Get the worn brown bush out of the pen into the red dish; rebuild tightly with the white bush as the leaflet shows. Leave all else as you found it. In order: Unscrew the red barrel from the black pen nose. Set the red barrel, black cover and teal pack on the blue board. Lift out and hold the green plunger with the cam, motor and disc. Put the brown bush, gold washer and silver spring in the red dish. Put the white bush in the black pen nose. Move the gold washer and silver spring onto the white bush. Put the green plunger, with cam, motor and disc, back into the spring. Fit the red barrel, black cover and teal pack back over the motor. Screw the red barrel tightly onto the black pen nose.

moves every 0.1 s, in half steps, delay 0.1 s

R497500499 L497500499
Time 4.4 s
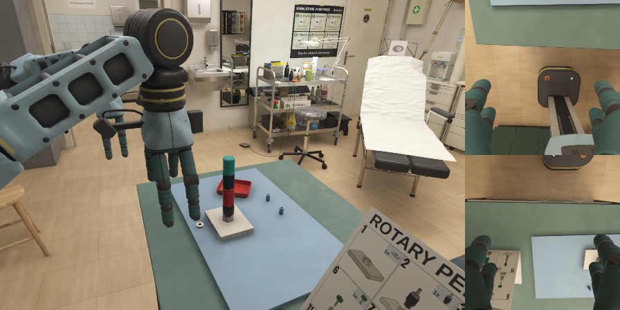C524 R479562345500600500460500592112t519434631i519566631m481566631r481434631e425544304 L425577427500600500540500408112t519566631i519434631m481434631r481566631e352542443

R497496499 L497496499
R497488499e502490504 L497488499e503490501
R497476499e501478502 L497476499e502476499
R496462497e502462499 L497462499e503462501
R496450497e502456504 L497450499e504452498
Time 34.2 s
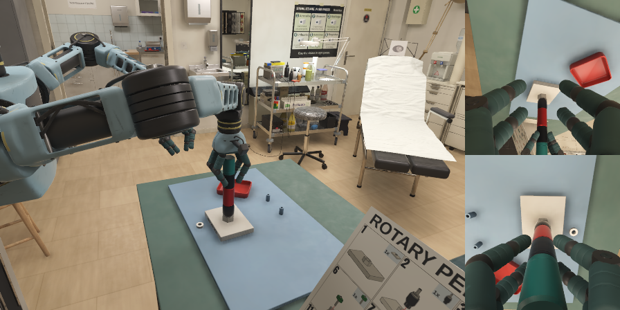C524 R500597421500600500403500475023t519480631i519520631m481520631r481481631e476527349 L461596465533587463575500566036t519526631i519474631m481474631r481526631e375525513

R499498498500642500500
R499498498500642500500
R499500498501642502500
R499500498501616502500
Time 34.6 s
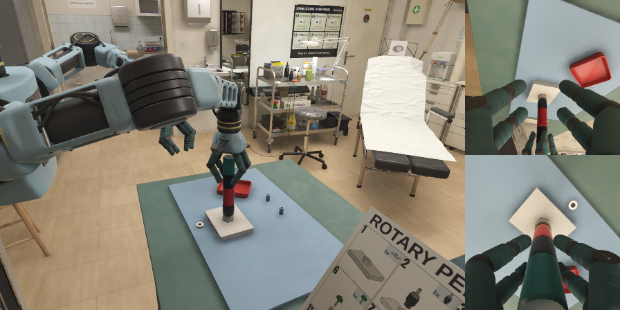C524 R500597421500600500416500555023t519480631i519520631m481520631r481481631e475525350 L461596465533587463575500566036t519526631i519474631m481474631r481526631e375525513

R499500498500572500500
R496498497500532500500
hold
hold
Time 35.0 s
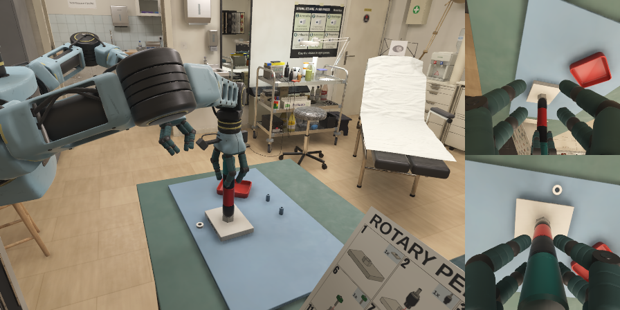C524 R500597421500600500446500584023t519480631i519520631m481520631r481481631e474524350 L461596465533587463575500566036t519526631i519474631m481474631r481526631e375525513

hold
R499500498
hold
Rt500504500i500495500m500496500r500505500
hold
Rt500504500i500495500m500496500
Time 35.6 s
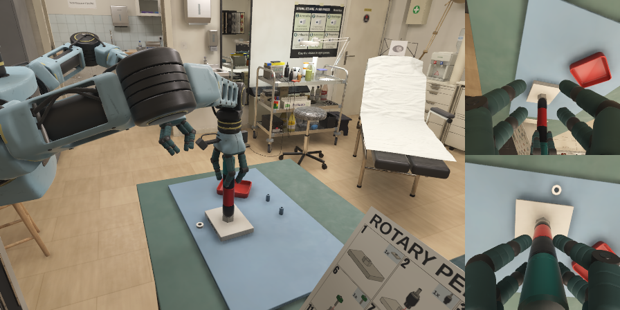C524 R500597421500600500447500585020t519482631i519518631m481518631r481482631e474524350 L461596465533587463575500566036t519526631i519474631m481474631r481526631e375525513

Rt500504500i500495500m500496500r500505500
Rt500504500i500495500m500496500r500505500
Rt500504500i500495500m500496500r500505500
Rt500504500i500499500m500496500r500500499
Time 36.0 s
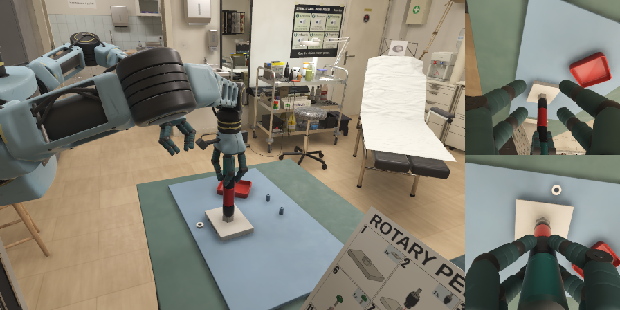C524 R500597421500600500447500585010t519487631i519513631m481514631r481487631e474524350 L461596465533587463575500566036t519526631i519474631m481474631r481526631e375525513

Rt500501500i500498499m500499500r500501499
Rt500502499i500493497m500495498r500507497
hold
R499498498500476500500i500494498r500507498
R499498498500432500500e501504502
R499498498500390500500
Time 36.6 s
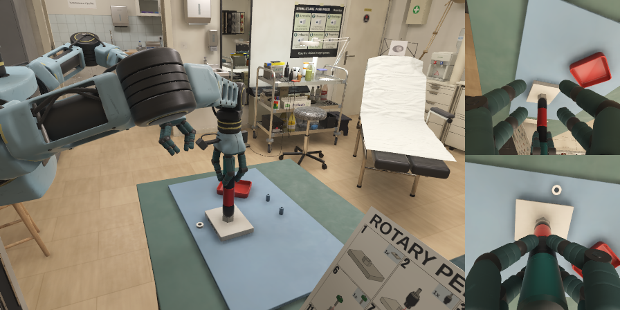C524 R500597421500600500441500581007t519488631i519512631m481512631r481488631e475524350 L461596465533587463575500566036t519526631i519474631m481474631r481526631e375525513

R497498499500366500500m500497499r500505499
R496498497502360499500
R496498497502358499500
R498498496502358499500
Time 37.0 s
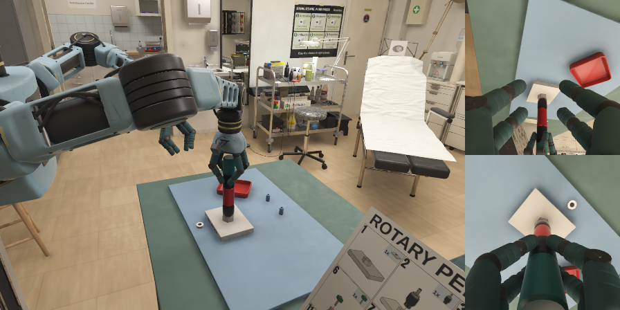C524 R500597421500600500402500519007t519488631i519512631m481512631r481488631e476527349 L461596465533587463575500566036t519526631i519474631m481474631r481526631e375525513

R499498498499358498500
R499498498499358498500e503512501
R497498499499358498500r500505498
R497498499500358500500
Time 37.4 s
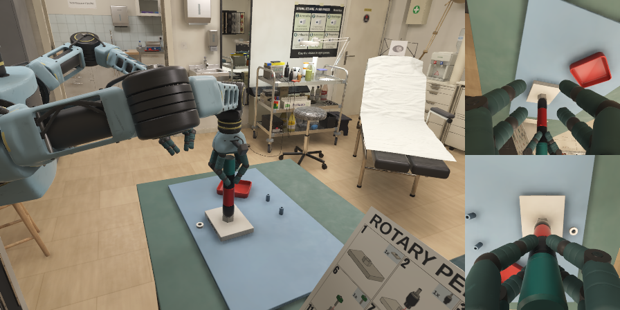C524 R501597421500600500414500449007t519488631i519512631m481512631r481488631e476529349 L461596465533587463575500566036t519526631i519474631m481474631r481526631e375525513

R496498497500358500500
R498498496500358500500
R499498498502358499500
R499498498502358499500e502510499
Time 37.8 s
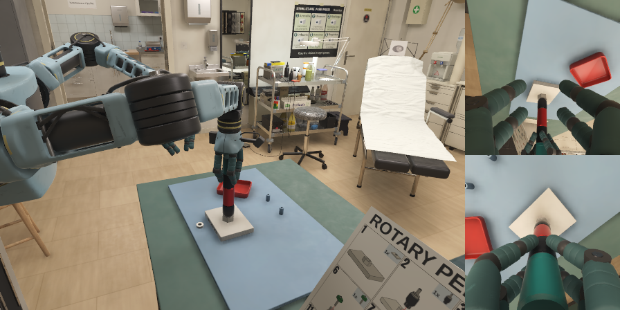C524 R500597421500600500480500402007t519488631i519512631m481512631r481488631e477531348 L461596465533587463575500566036t519526631i519474631m481474631r481526631e375525513

R499498498502358499500
R498498496500358500500
R498498496500358500500
R499498498500360500500
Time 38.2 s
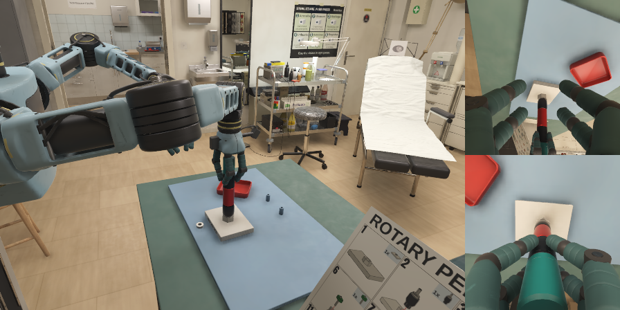C524 R500597421500600500559500419007t519488631i519512631m481512631r481488631e477533348 L461596465533587463575500566036t519526631i519474631m481474631r481526631e375525513

R497498499500358500500e501508502
R497498499502358499500
R497498499502358499500
R499498498500358500500
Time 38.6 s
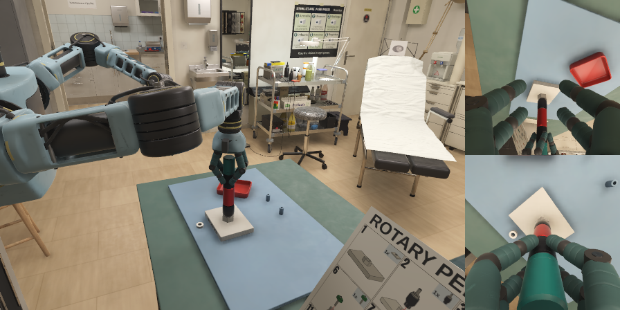C524 R500597421500600500600500499007t519488631i519512631m481512631r481488631e478535347 L461596465533587463575500566036t519526631i519474631m481474631r481526631e375525513

R499498498499358498500
R498498496500384500500i500498499m500498499r500503499
R496498497500428500500t500501500i500501500m500501500r500501500
R496498497500468500500t500498500i500502500m500502500r500498500
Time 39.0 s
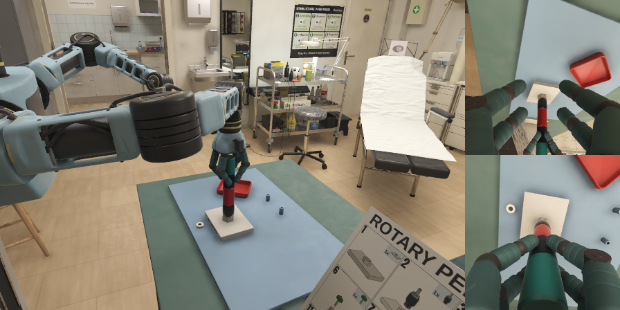C524 R501597421500600500577500564007t519488631i519512631m481512631r481488631e478537347 L461596465533587463575500566036t519526631i519474631m481474631r481526631e375525513

Rt500495500i500504500m500504500r500495500
R499498498t500492500i500507500m500507500r500492500
Rt500493500i500507499m500507500
Rt500496500i500504499m500504500
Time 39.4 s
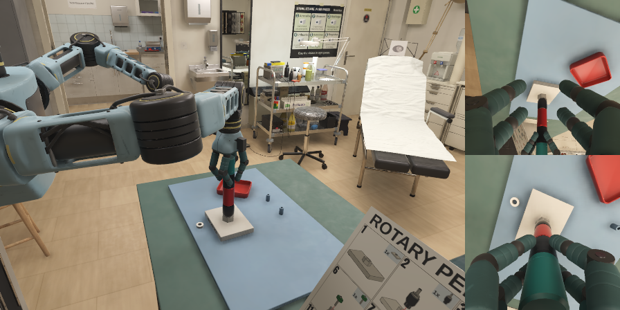C524 R500597420500600500567500574019t519483631i519517631m481517631r481483632e478537347 L461596465533587463575500566036t519526631i519474631m481474631r481526631e375525513

Rm500501500r500499499
R497500499500526500500e498490505
R497498499500570500500i500499500
R497498499500610500500
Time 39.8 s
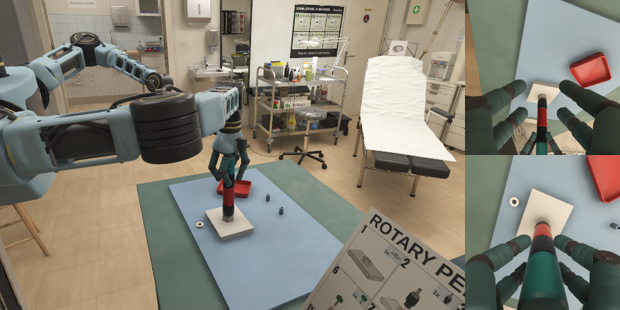C524 R500597421500600500573500569024t519480631i519520631m481520631r481481631e478536347 L461596465533587463575500566036t519526631i519474631m481474631r481526631e375525513

R499498498500632500500
R499500498500638500500
R499500498500640500500
R496498497500642500500
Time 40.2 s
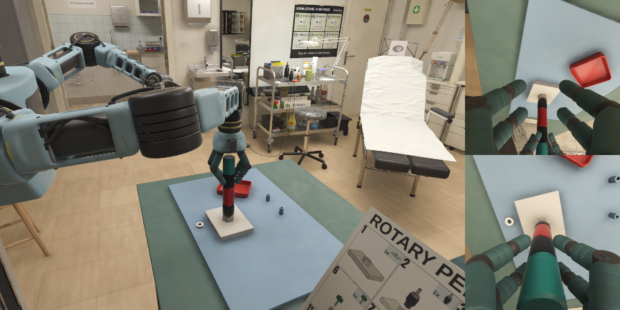C524 R501597421500600500599500511023t519480631i519519631m481520631r481481631e478535348 L461596465533587463575500566036t519526631i519474631m481474631r481526631e375525513

R496498497500642500500e497488504
R496498497500642500500
R499498498500642500500
R499498498500642500500
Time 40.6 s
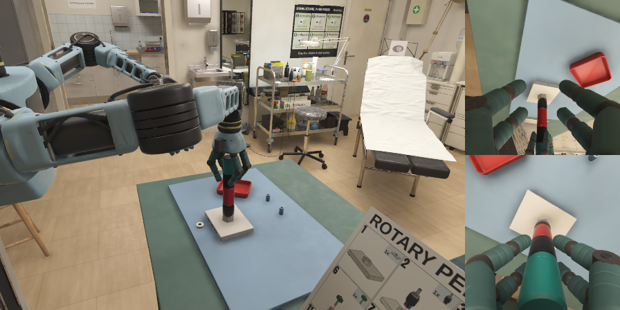C524 R500597421499600500575500434023t519480631i519519631m481520631r481481631e477533348 L461596465533587463575500566036t519526631i519474631m481474631r481526631e375525513

R499500498500642500500
R497500499500642500500e497486506
R497498499500642500500
R499498498500642500500
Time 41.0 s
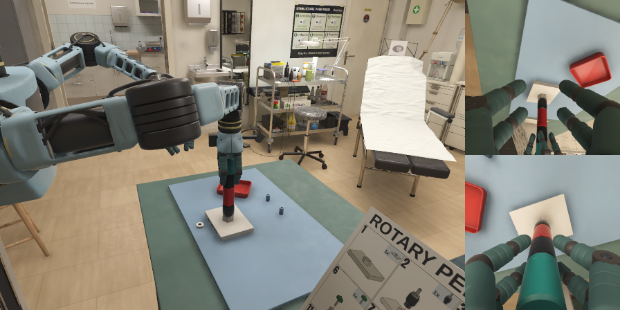C524 R500597421499600500502500400023t519480631i519519631m481520631r481481631e477532348 L461596465533587463575500566036t519526631i519474631m481474631r481526631e375525513

R499498498500640500500
R499498498500640500500
R496500497500642500500
R496500497498642501500e496486509
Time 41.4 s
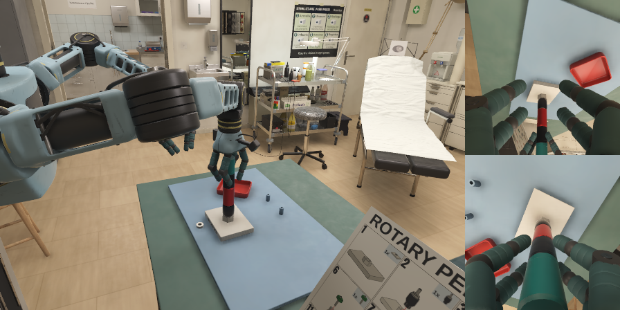C524 R501597421500600500421500438023t519480631i519519631m481520631r481481631e476529348 L461596465533587463575500566036t519526631i519474631m481474631r481526631e375525513

R497498499500642500500
R499498498500642500500
R499498498500642500500
R499498498501642502500e493482513
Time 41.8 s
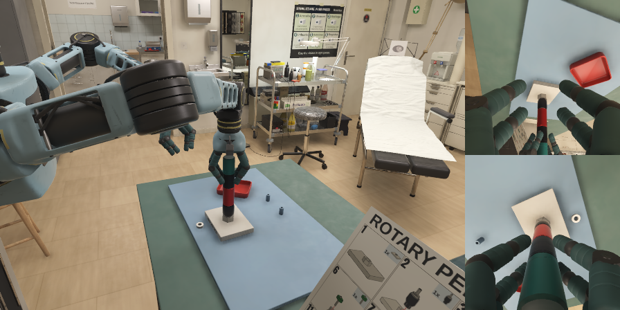C524 R500597421500600500400500506023t519480631i519519631m481520631r481481631e476527349 L461596465533587463575500566036t519526631i519474631m481474631r481526631e375525513

R499498498501640502500
R497500499500616500500
R497498499500572500500
R498498496500532500500
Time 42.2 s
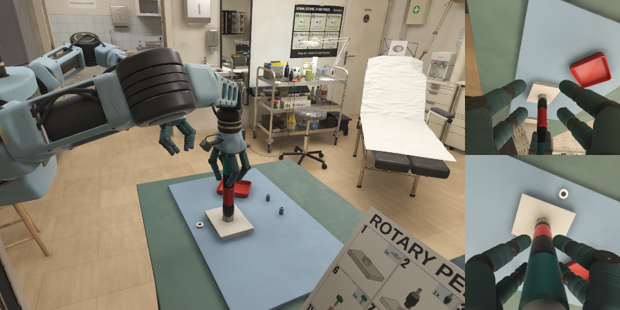C524 R500597421500600500435500576023t519480631i519519631m481520631r481481631e474524350 L461596465533587463575500566036t519526631i519474631m481474631r481526631e375525513

R498498496
hold
hold
hold
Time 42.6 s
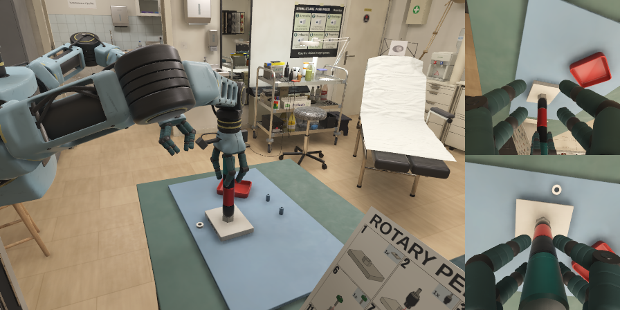C524 R500597420500600500446500584023t519480631i519519631m481520631r481481631e474523350 L461596465533587463575500566036t519526631i519474631m481474631r481526631e375525513

hold
R497500499
R497502499t499504500i500496500m500496500r500504500
hold
R497500499t500504500m500496500
Rt500504500i500496500m500496500r500504500
Rt500504500i500496500m500496500r500504500
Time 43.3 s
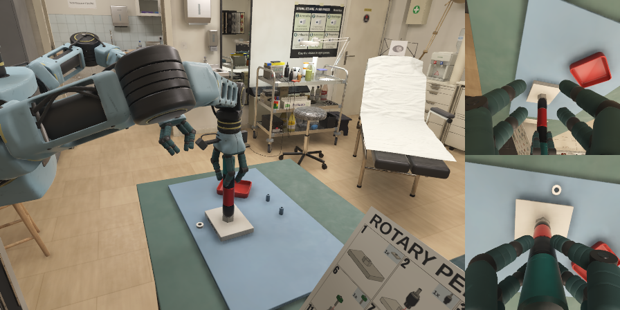C524 R500597421500600500446500584015t519484631i519516631m481516631r481484631e474523351 L461596465533587463575500566036t519526631i519474631m481474631r481526631e375525513

Rt500504500m500496500
Rt500504500i500496500m500495500r500499500
Rt500501499i500498499m500497499r500502499
R499500498500492500500t500502499i500496498m500495498r500505498
R499500498500454500500m500496498
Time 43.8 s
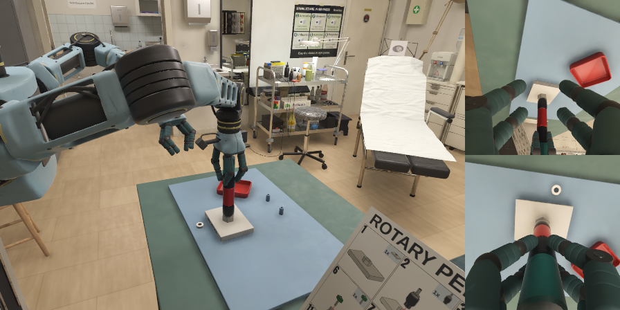C524 R500597421500600500446500584009t519487631i519512631m481513631r481485631e474523351 L461596465533587463575500566036t519526631i519474631m481474631r481526631e375525513

R499498498500410500500i500497499
R499498498499376498500r500504499
R499498498499364498500
R496498497499360498500
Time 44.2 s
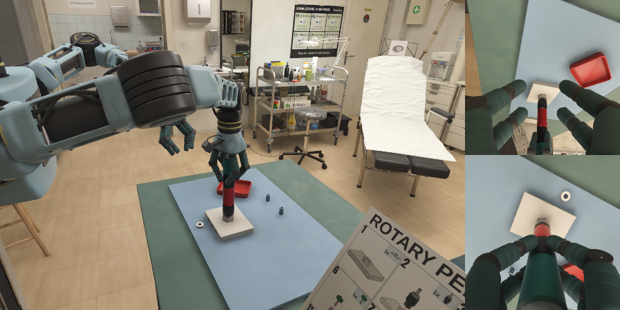C524 R500597421500600500417500556008t519488631i519512630m481512631r481487630e475525350 L461596465533587463575500566036t519526631i519474631m481474631r481526631e375525513

R497498499500358500500
R497498499500358500500e504514500
R499498498500358500500
R497498499500358500500
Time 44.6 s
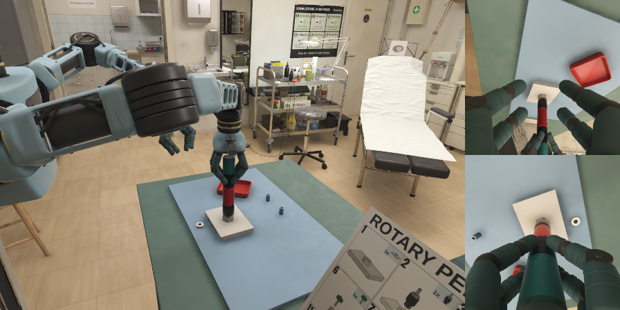C524 R500597421500600500405500467008t519488631i519512630m481512631r481487631e476529349 L461596465533587463575500566036t519526631i519474631m481474631r481526631e375525513

R497498499500358500500
R497498499500358500500
R499498498500358500500
R498498496502358499500e502506499
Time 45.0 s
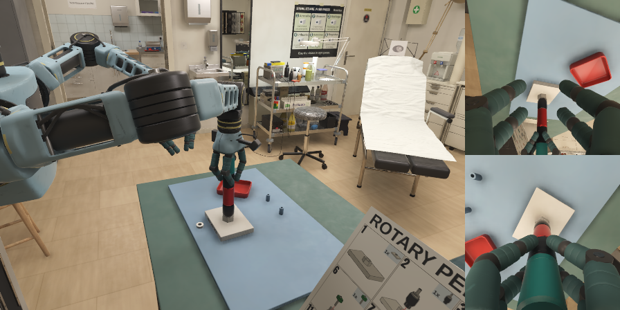C524 R500597421500600499451499413008t519488630i519512630m481512631r481487631e477531349 L461596465533587463575500566036t519526631i519474631m481474631r481526631e375525513

R496498497500358500500
R496498497502358499500
R497498499500358500500
R499498498500360500500
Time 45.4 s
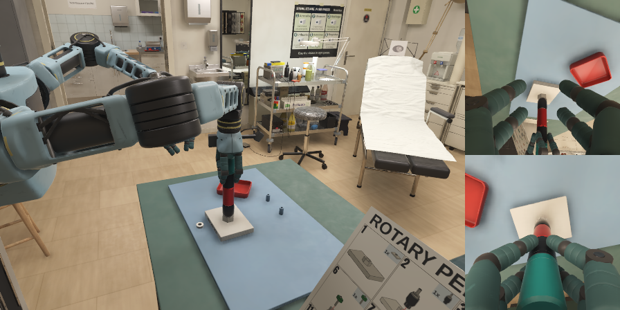C524 R500597421500600499531500405008t519488630i519512630m481512631r481487631e477532348 L461596465533587463575500566036t519526631i519474631m481474631r481526631e375525513

R499498498500360500500
R498498496500358500500
R497498499500358500500
R497498499500358500500e501506502
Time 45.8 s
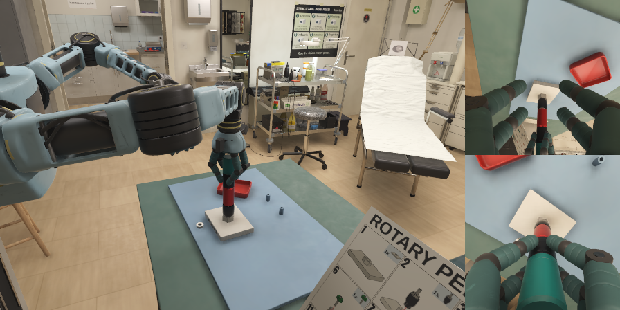C524 R500597421500600500595500468008t519488630i519512630m481512631r481487631e478535348 L461596465533587463575500566036t519526631i519474631m481474631r481526631e375525513

R497498499500358500500
R497498499500358500500
R498496496500366500500
R498486496500404500500
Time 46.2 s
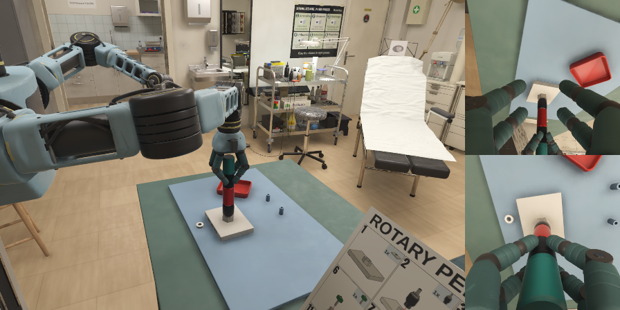C524 R500597421500600500587500548008t519488631i519512630m481512631r481487631e478536347 L461596465533587463575500566036t519526631i519474631m481474631r481526631e375525513

R499472498500448500500
R497452499
R497434499
R497422499
